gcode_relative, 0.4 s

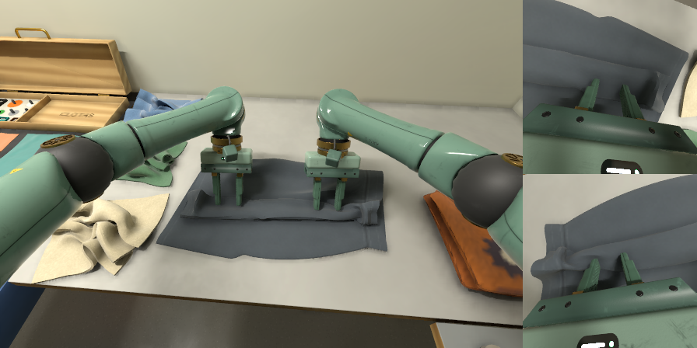R 514 -112 825, -49 -4 -87, -8 100 0, 38. L 507 119 822, -50 -3 -86, -7 100 0, 38. Base. Head 6 49. Camera 170 8 1306, 66 6 -75, 10 -100 0

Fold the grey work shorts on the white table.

T1 G91 G1 X-0.3 Y-0.2 Z-1.6
